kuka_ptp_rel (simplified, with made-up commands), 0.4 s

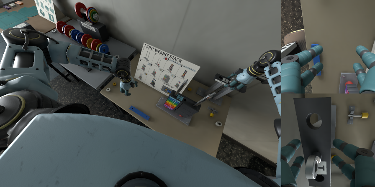R joints 63 41 -54 53 -118 87 19, 599 -400 210, 7 -1 -100, -97 24 -7, 57, tips 19 -57 131, 19 16 131, -19 16 131, -19 -57 131. L joints 88 57 -115 124 -107 68 57, 362 195 165, 0 -1 -100, 97 -24 0, 58, tips 19 57 131, 19 -17 131, -19 -17 131, -19 58 131. Torso joints 776. Base. Camera 113 21 715, 42 15 -90, 34 -94 0

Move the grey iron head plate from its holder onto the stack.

R: PTP_REL {A1 0.03, A2 -0.04, A3 -0.02, A4 -0.09, A5 0.00, A6 -0.01, A7 -0.03}
R: GRIP(45.6)
R: SET_thumb({thumb_x -1.0, thumb_y 0.3, thumb_z 0.0})
R: SET_index({index_x 0.0, index_y 0.6, index_z 0.2})
R: SET_middle({middle_x 0.0, middle_y 0.6, middle_z 0.2})
R: SET_ring({ring_x 0.0, ring_y 0.0, ring_z -1.0})
L: GRIP(58.2)
